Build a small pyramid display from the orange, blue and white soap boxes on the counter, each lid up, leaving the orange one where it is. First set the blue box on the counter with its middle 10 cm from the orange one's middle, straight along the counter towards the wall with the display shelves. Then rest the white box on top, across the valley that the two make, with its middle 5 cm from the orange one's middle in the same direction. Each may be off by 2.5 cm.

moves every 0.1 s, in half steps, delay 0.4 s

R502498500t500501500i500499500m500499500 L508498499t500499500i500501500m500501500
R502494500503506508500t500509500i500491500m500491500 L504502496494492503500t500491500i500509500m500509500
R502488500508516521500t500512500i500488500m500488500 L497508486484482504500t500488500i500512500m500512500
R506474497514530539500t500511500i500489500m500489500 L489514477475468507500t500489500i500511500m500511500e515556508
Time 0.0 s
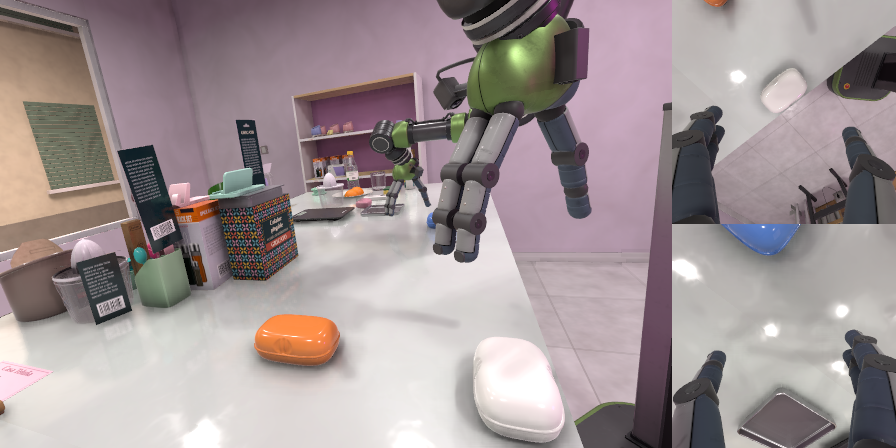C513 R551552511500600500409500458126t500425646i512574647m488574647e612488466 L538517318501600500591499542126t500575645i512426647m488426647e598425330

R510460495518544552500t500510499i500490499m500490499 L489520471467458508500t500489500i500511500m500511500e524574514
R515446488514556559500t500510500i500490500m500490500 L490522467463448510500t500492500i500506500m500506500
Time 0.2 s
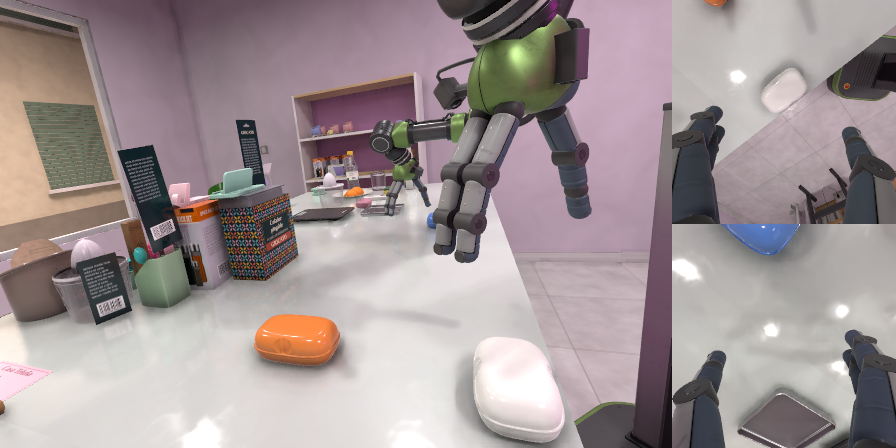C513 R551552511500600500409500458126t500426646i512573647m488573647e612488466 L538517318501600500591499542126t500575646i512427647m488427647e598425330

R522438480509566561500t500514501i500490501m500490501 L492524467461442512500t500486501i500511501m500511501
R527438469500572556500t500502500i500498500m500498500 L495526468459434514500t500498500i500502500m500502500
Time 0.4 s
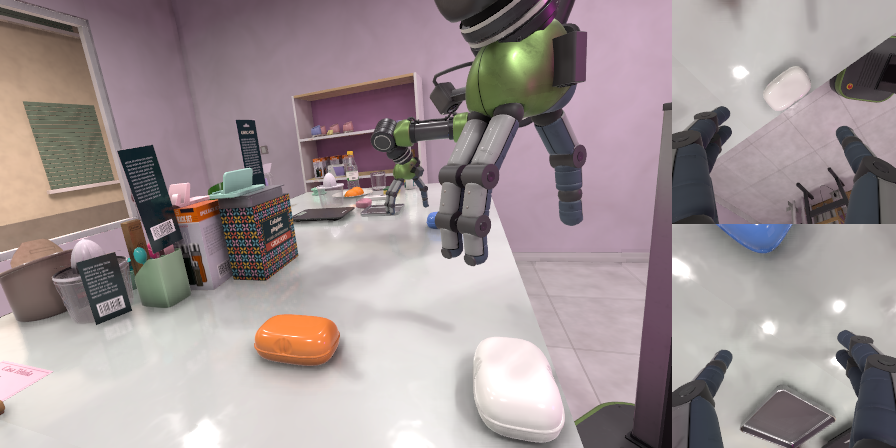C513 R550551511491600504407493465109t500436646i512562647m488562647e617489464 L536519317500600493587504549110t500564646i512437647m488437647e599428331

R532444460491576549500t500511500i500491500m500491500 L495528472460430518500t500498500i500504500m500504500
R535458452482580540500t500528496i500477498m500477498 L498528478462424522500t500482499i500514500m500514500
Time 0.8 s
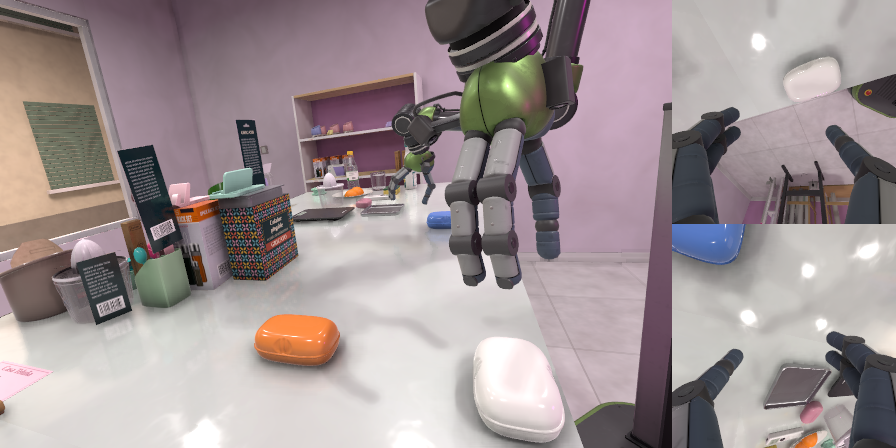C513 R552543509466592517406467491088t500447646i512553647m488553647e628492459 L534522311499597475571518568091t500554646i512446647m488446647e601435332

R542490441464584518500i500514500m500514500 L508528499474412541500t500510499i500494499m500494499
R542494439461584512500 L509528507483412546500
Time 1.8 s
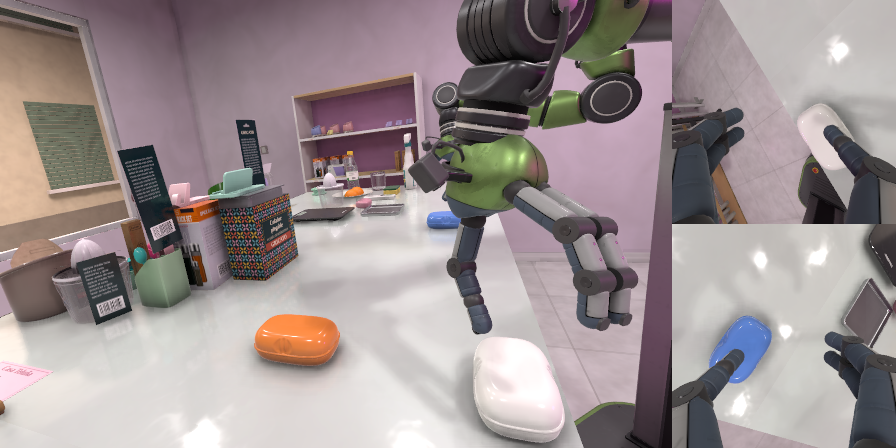C513 R567536486471593524478469593088t500447645i512552647m488552647e652492445 L535535311502587450445542572088t500553646i512448646m488448646e629473342

R511526487470554487500 L518518532524460552500
R507518491481538490500 L515512525518472540500
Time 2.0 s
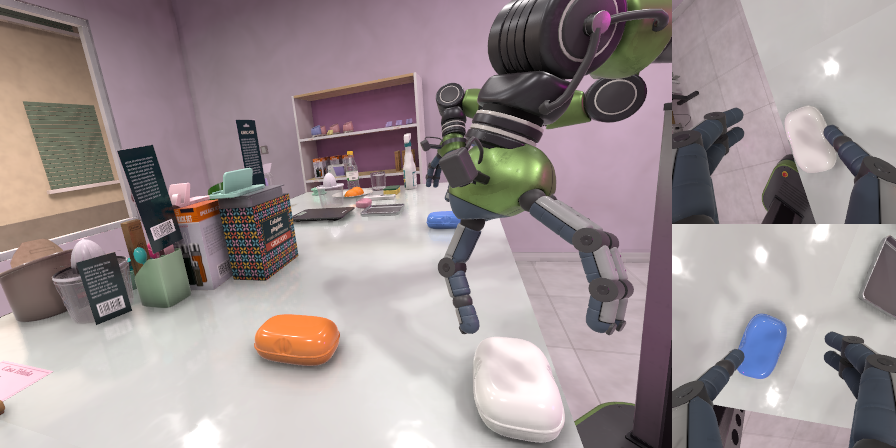C513 R569537483477595519493479598088t500447645i512552647m488552647e653491444 L536536313497588453430531564088t500553646i512448646m488448646e633476343

R505510493489522495500 L510506515
L505502506505494510500
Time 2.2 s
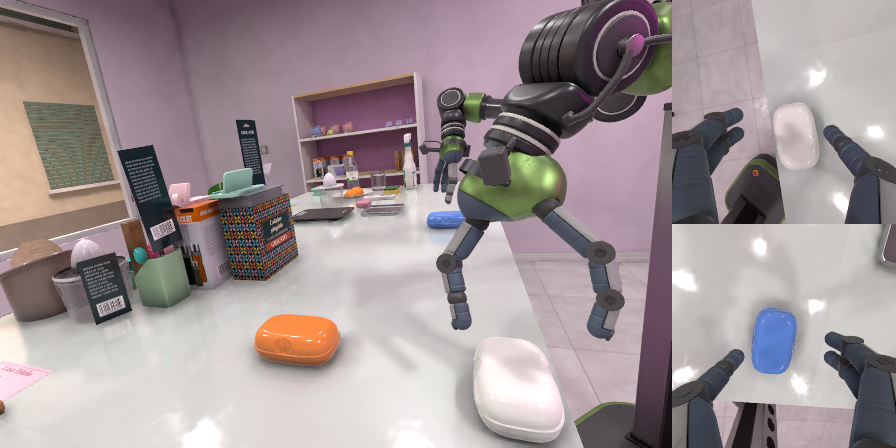C513 R571540480487599510518493598088t500447645i512552647m488552647e653491444 L537539317486590459415510551088t500553646i512448646m488448646e645483345

R502500500498502500500
hold
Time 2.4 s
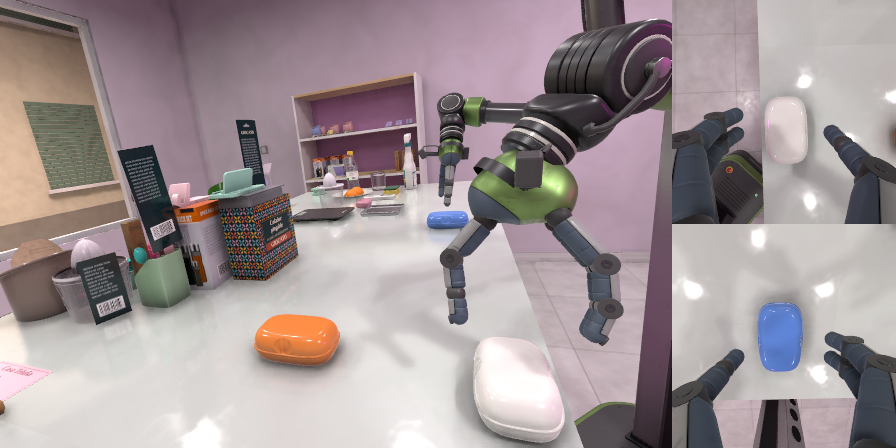C513 R571542480490599506528497596088t500447645i512552647m488552647e652491443 L538540319480590462410498544088t500553646i512448646m488448646e649485346

hold
hold
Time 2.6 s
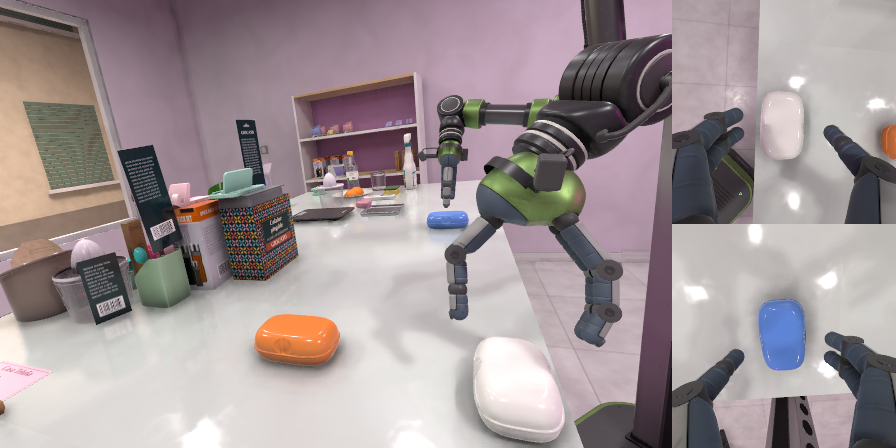C513 R572543479492600503534500594088t500447645i512552647m488552647e652491444 L538541320475590464409491540088t500553646i512448646m488448646e653487347

hold
R506498499 L506498501
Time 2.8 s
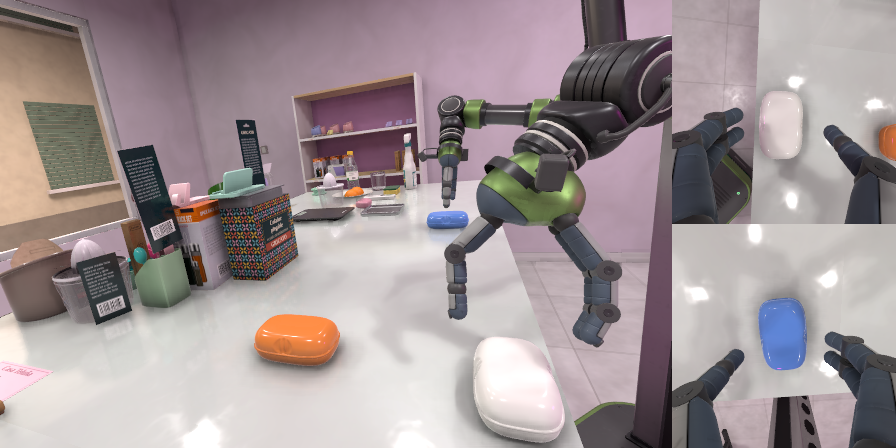C513 R571543479492600503535500594088t500447645i512552647m488552647e652491443 L538541320475590465409491540088t500553646i512448646m488448646e653487347

hold
hold
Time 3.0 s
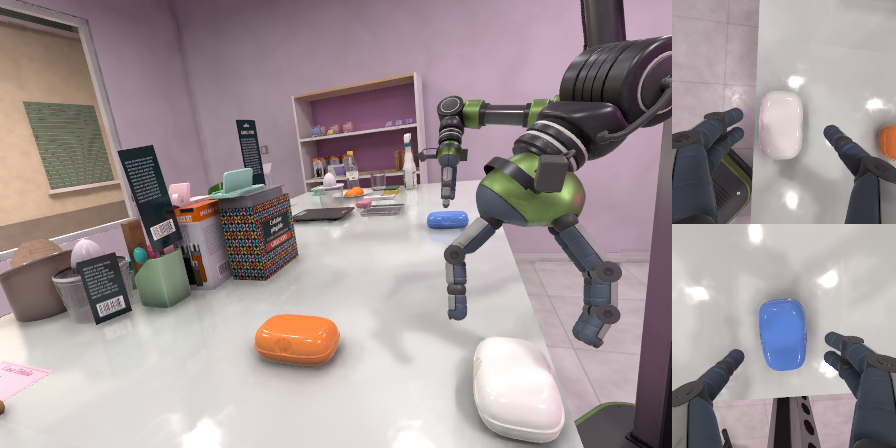C513 R571543479492600503534500594088t500447645i512552647m488552647e652491443 L538541320475590465409491540088t500553646i512448646m488448646e653487347

hold
R502502500
R502520498
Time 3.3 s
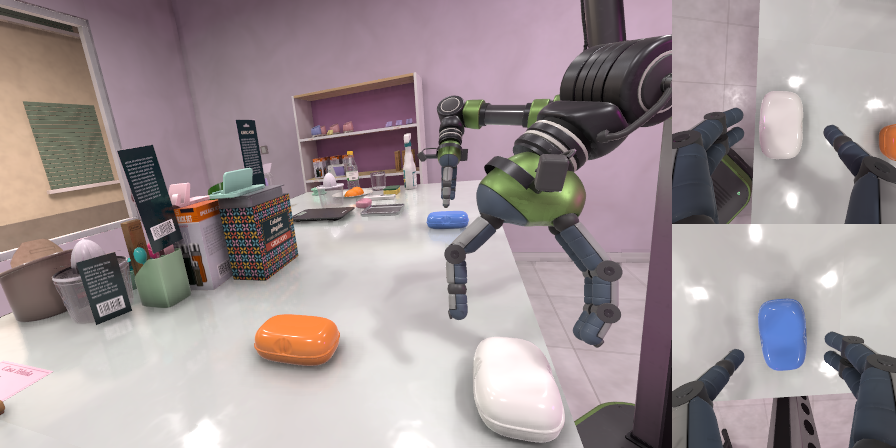C513 R572543479492600503534500594088t500447645i512552647m488552647e652491443 L538541321475590465409491540088t500553646i512448646m488448646e654487347

R502542496
R502560496500502500500
R502564498
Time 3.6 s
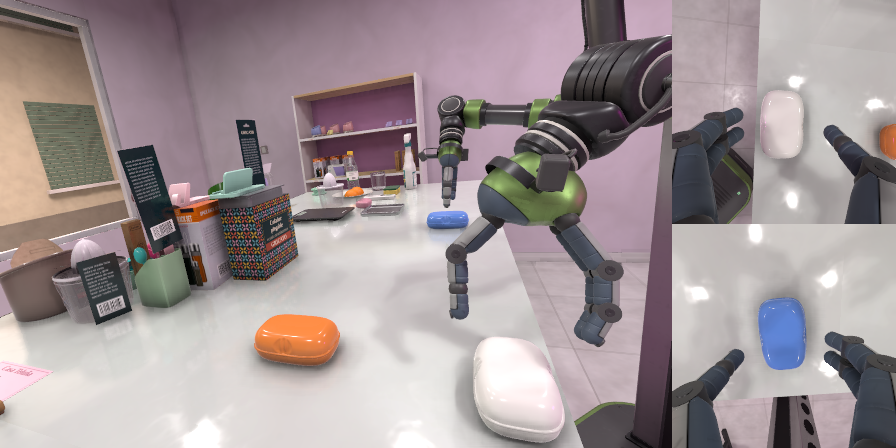C513 R572543479492600503534500594088t500447645i512552647m488552647e652491443 L539541321475590465409491540088t500553646i512448646m488448646e654487347

R502556500
R502544500
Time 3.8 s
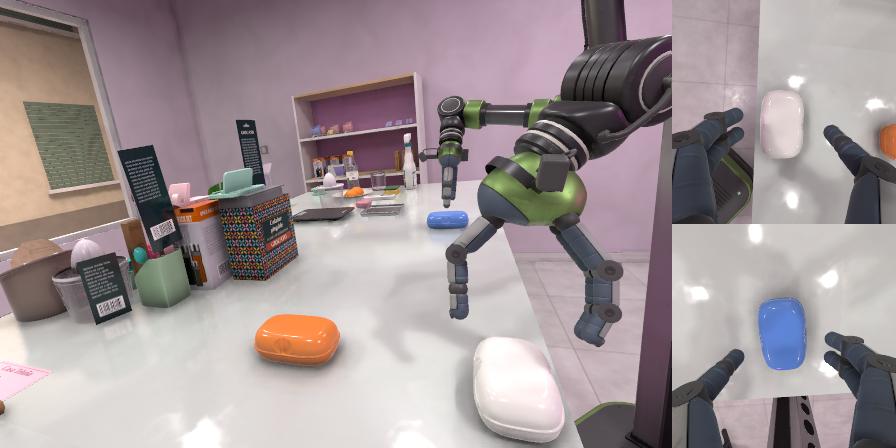C513 R572544479492600503534500594088t500447645i512552647m488552647e652491443 L539541321475590465409491540088t500553646i512448646m488448646e654487347

R502526500
hold
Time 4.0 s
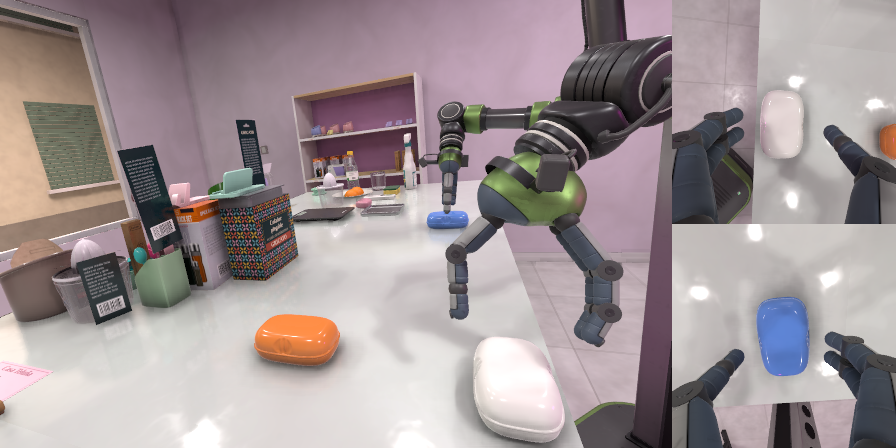C513 R572548478492600503534500594088t500447645i512552647m488552647e652491443 L539541321475590465409491540088t500553646i512448646m488448646e654487347

hold
hold
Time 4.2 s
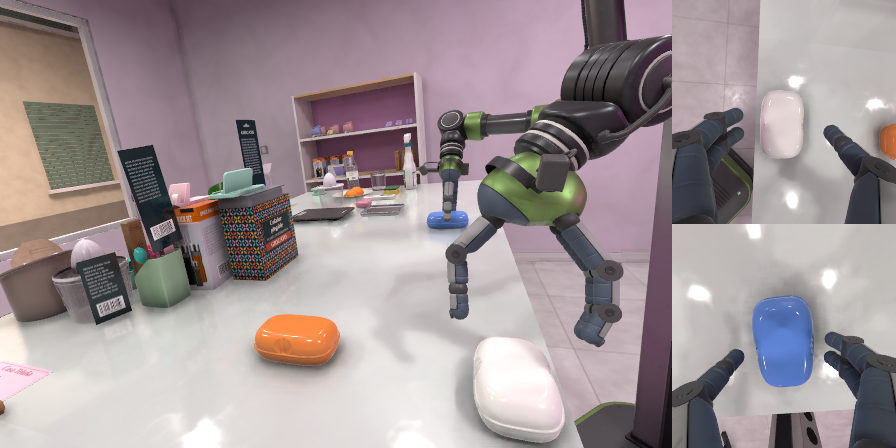C513 R572554478492600503535500594088t500447645i512552647m488552647e652491443 L539541321475590465409491540088t500553646i512448646m488448646e654487347

hold
R502500500t500506500i500495500m500495500
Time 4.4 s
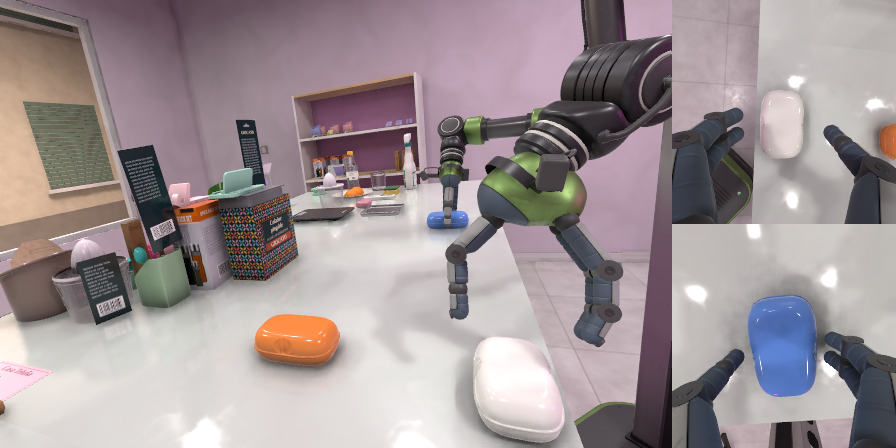C513 R572557478492600503535500594088t500447645i512552647m488552647e652491443 L538541321475590465409491540088t500553646i512448646m488448646e654487347

hold
R502502500i500495500m500495500
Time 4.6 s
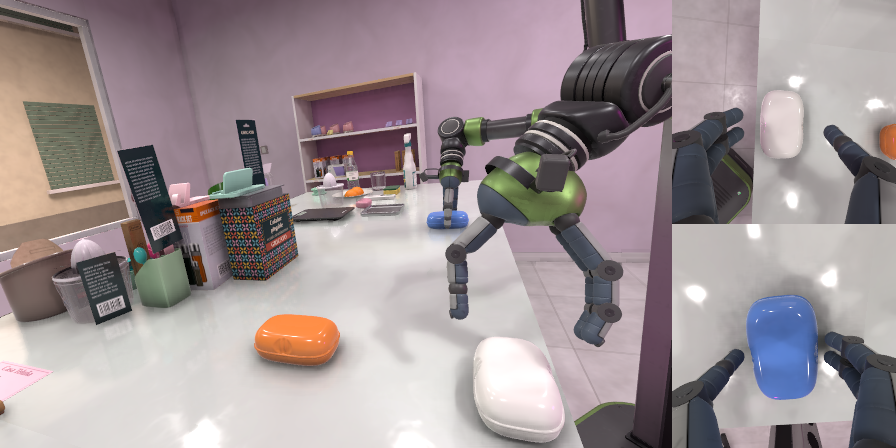C513 R572557478492600503535500594088t500447645i512552647m488552647e652491443 L539541321475590465409491540088t500553646i512448646m488448646e654487347

R502502500t500505500i500495500m500495500
R502502500t500505500i500495500m500495500
R502502500t500505500i500495500m500495500
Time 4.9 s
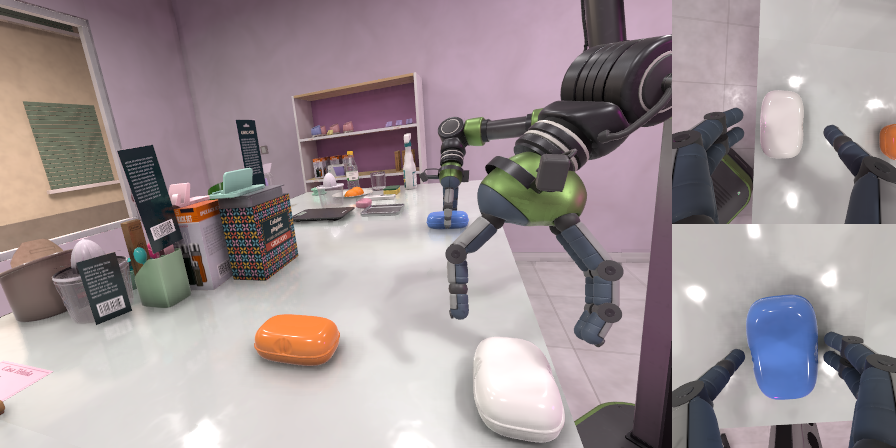C513 R572557478492600503535500594084t500449645i512550647m488550647e652491443 L539541321475590465409491540088t500553646i512448646m488448646e654487347

R502502500t500505500i500495500m500495500
Rt500505500i500495500m500495500
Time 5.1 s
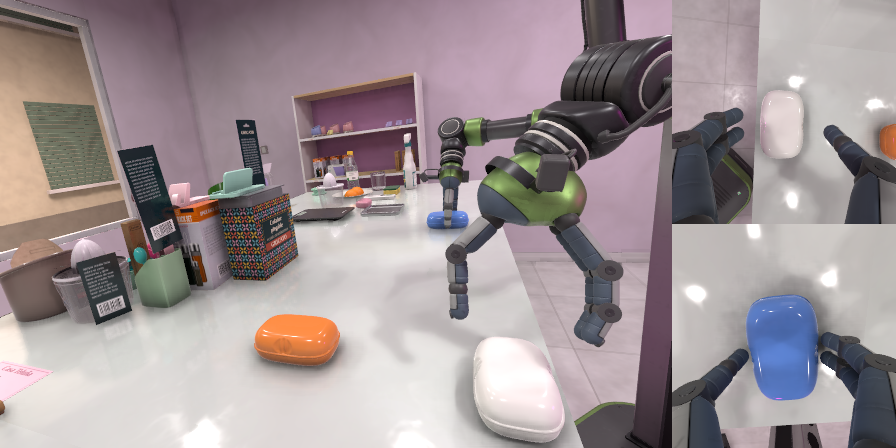C513 R572557478492600503535500594077t500453645i512547647m488547647e652491443 L538541321475590465409491540088t500553646i512448646m488448646e654487347

Rt500501500i500499500m500499500
R502498500t500504500i500497500m500497500
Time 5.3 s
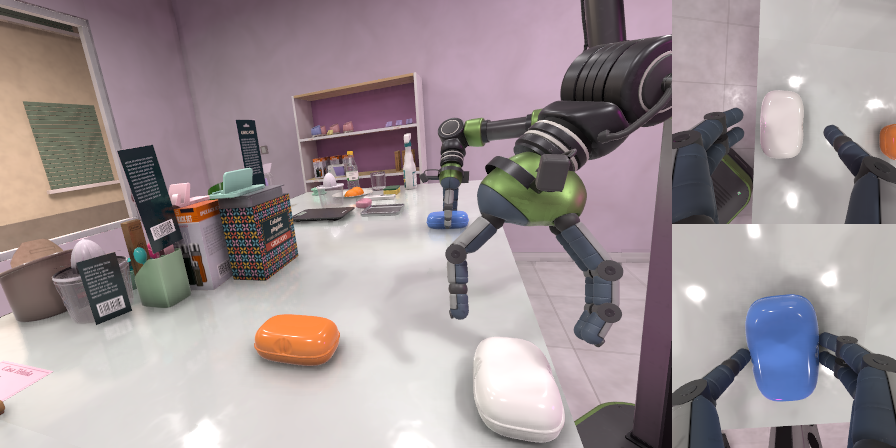C513 R572557478492600503535500594072t500455645i512545647m488545647e652491443 L538541321475590465409491540088t500553646i512448646m488448646e654487347

Rt500509500i500494500m500494500
R502492500t500512499i500491500m500491500
R500470496i500491499m500491499
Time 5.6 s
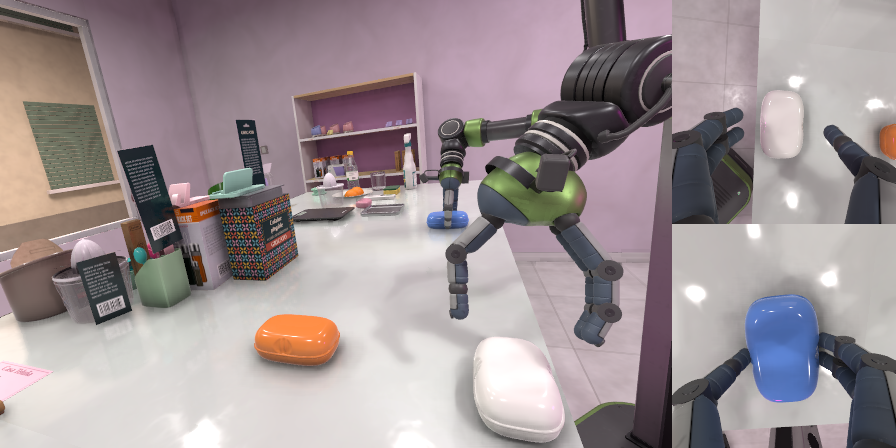C513 R572558478492600503535500594068t500457645i512543647m488543647e652491443 L539541321475590465409491540088t500553646i512448646m488448646e654487347

R495442490t500512498i500489499m500490499
R479424470
R460420446i500490499
R439440420
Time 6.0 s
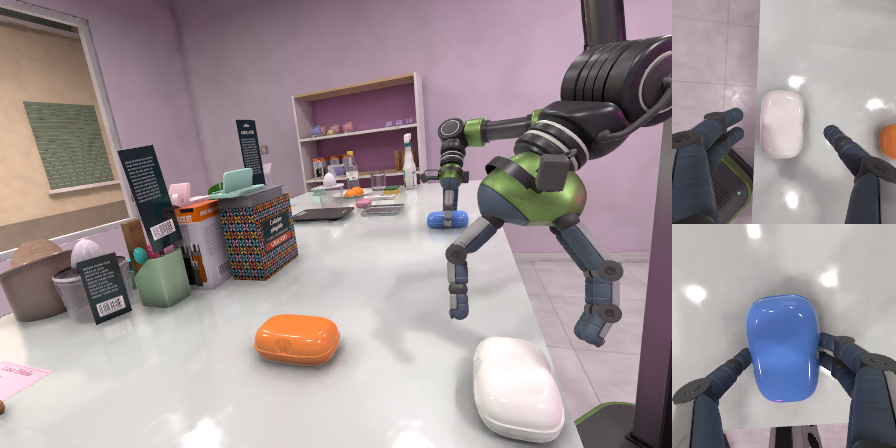C513 R572557478492600503535500594066t500458645i512543647m488542647e652491443 L538541321475590465409491540088t500553646i512448646m488448646e654487347

R425464403
R418486392
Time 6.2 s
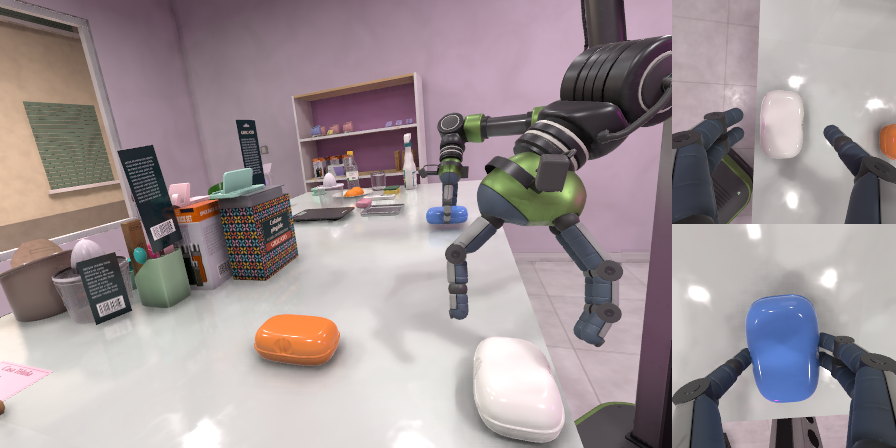C513 R571552478492600503535500594066t500459645i512542647m488542647e653491443 L538541321475590465409491540088t500553646i512448646m488448646e654487347

R416496388
R416498388 L502498500
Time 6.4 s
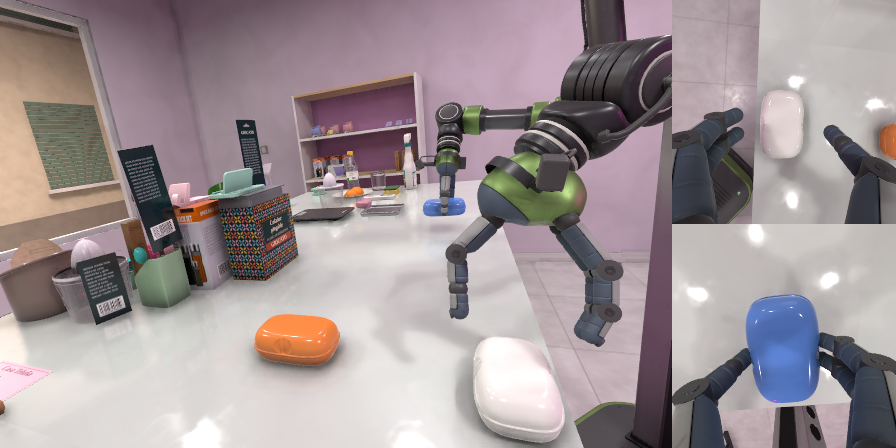C513 R567546473492600503535500594066t500459645i512542647m488542647e653491444 L539541321475590465409491540088t500553646i512448646m488448646e654487347

R416498388
R416498388
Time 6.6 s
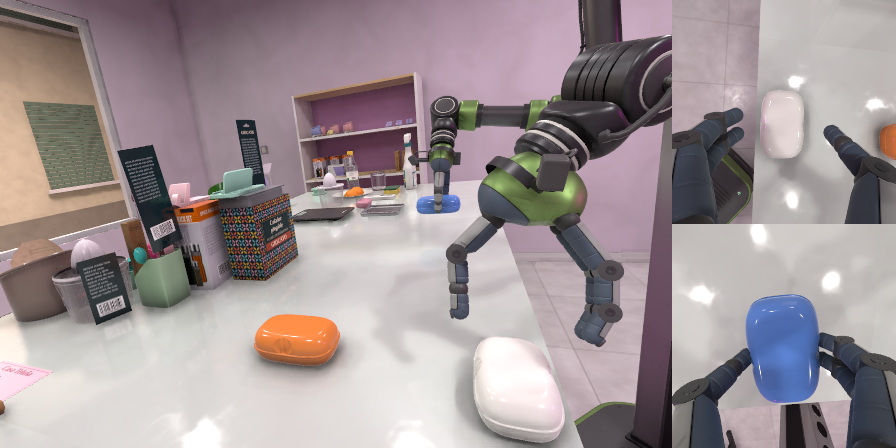C513 R559543463492600504535499594066t500459645i512542647m488542647e651492448 L539541321475590465409491540088t500553646i512448646m488448646e654487347

R416498388
R414498389
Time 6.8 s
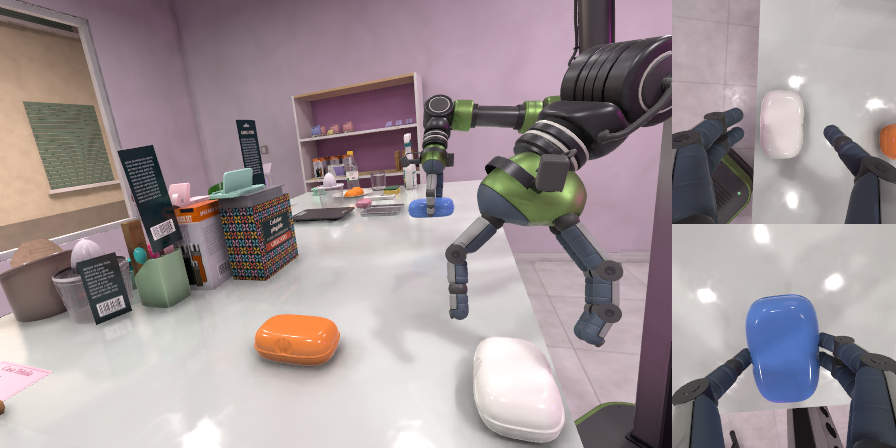C513 R554543456492600504535499594066t500459645i512542647m488542647e649492450 L538541321475590465409491540088t500553646i512448646m488448646e654487347

R414498389
R414498389
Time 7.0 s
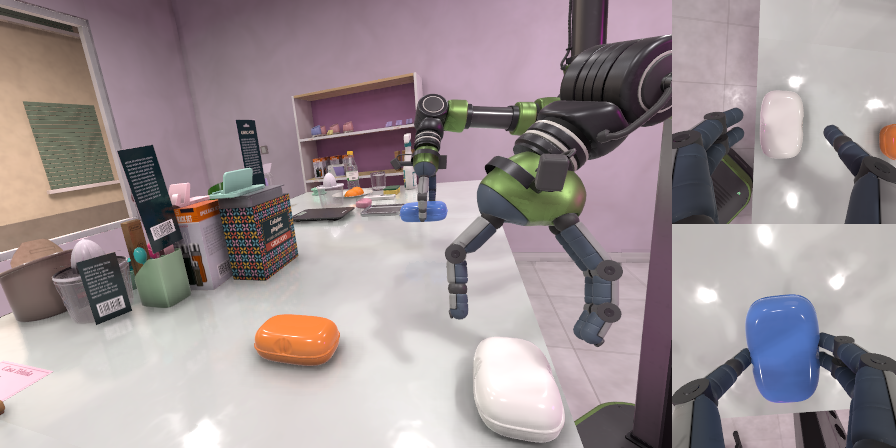C513 R545543445492600504535499594066t500459645i512542647m488542647e642493452 L538541321475590465409491540088t500553646i512448646m488448646e654487347

R416498388
R416498390
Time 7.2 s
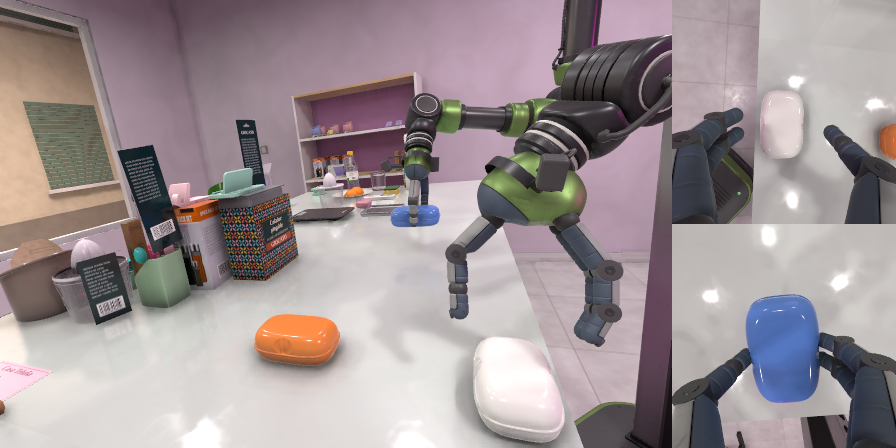C513 R538543436492600503535499594066t500459645i512542647m488542647e635493452 L538541321475590465409491540088t500553646i512448646m488448646e654487347

R416496390
R416496390
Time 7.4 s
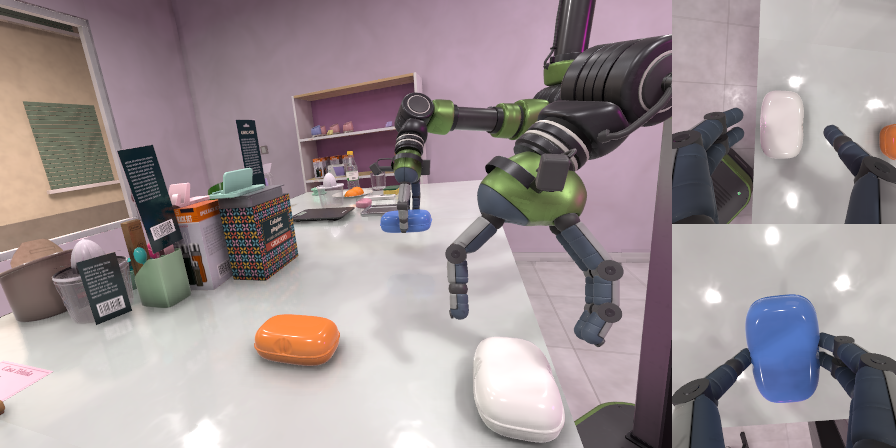C513 R532543429492600504535499594066t500459645i512542647m488542647e631492452 L538541321475590465409491540088t500553646i512448646m488448646e654487347

R416496390
R418496388
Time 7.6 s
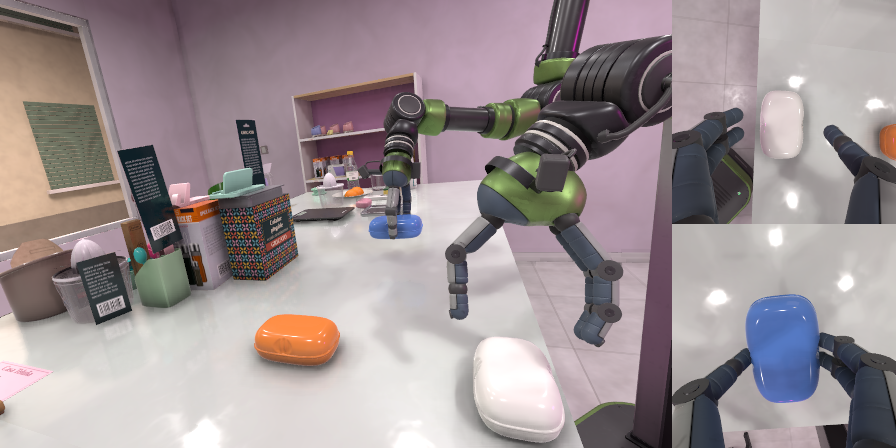C513 R525543420492600503535499594066t500459645i512542647m488542647e623491450 L538541321475590465409491540088t500553646i512448646m488448646e654487347

R418496390
R422496394
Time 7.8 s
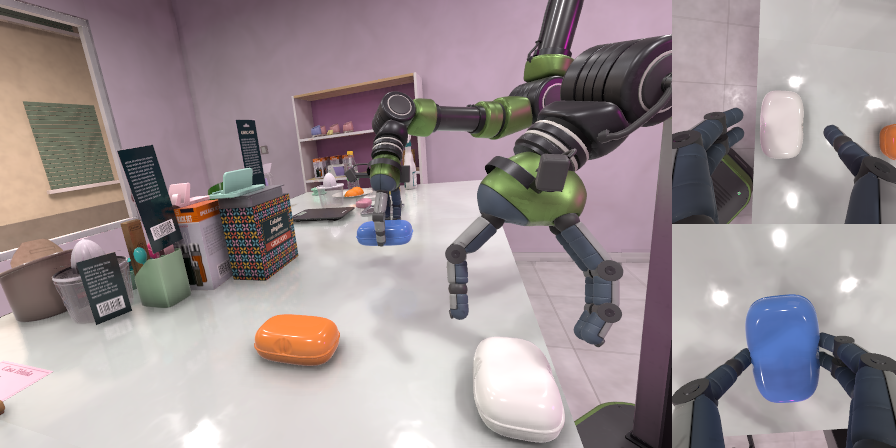C513 R516543409492600503535500594066t500459645i512542647m488542647e611488445 L538541321475590465409491540088t500553646i512448646m488448646e654487347

R427496403
R439496418
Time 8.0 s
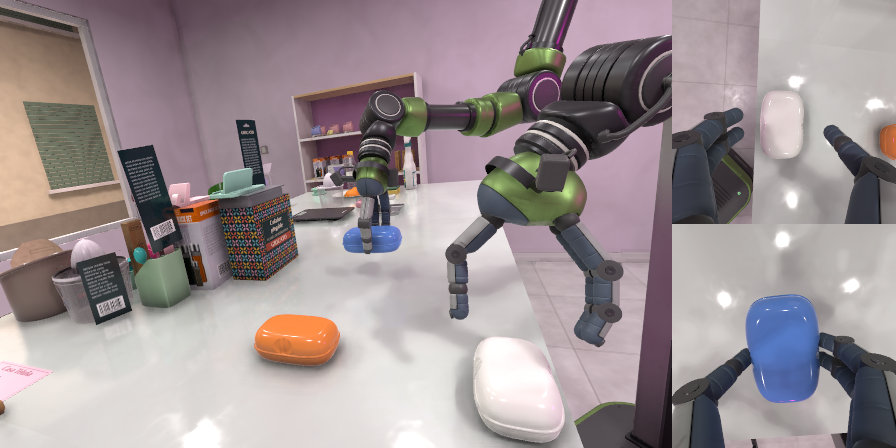C513 R509543400492600503535500594066t500459645i512542647m488542647e602484441 L538541321475590465409491540088t500553646i512448646m488448646e654487347

R451496437
R472496461
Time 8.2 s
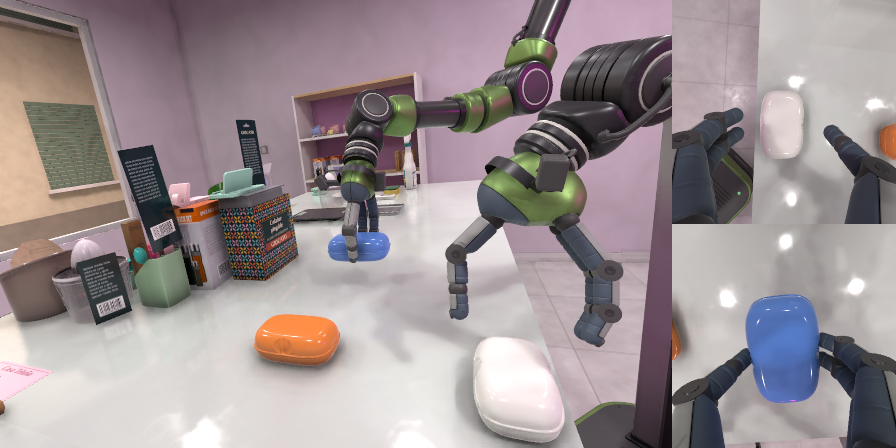C513 R504543393492600503535500594066t500459645i512542647m488542647e598482438 L538541321475590465409491540088t500553646i512448646m488448646e654487347

hold
R499496494
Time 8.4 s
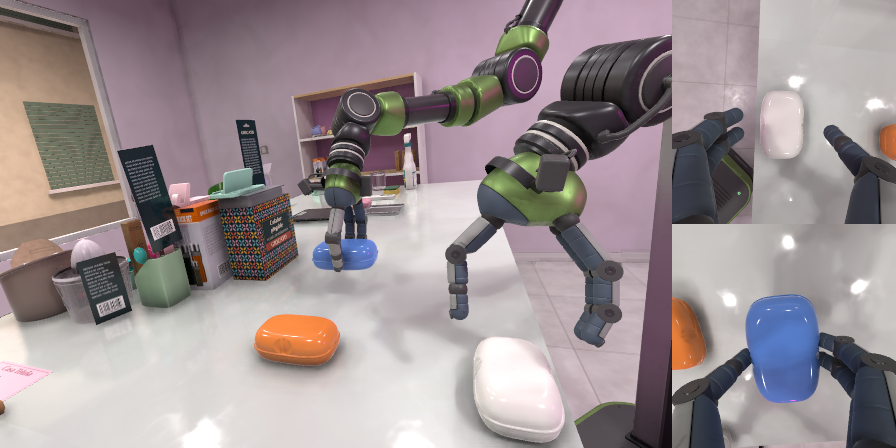C513 R498543385492600503535500594066t500459645i512542647m488542647e590476433 L538541321475590465409491540088t500553646i512448646m488448646e654487347

hold
hold
